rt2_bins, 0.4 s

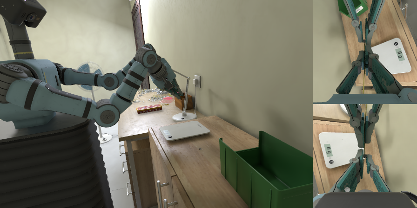R 594 -69 1025, 58 40 -71, 81 -22 54, 6. L 599 -15 1038, 34 -55 -76, -81 24 -54, 0. Camera 350 -806 1195, 19 95 -26, 97 -22 -11

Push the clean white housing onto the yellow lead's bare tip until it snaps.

0 128 128 128 128 128 128 255 128 128 128 128 128 128 203
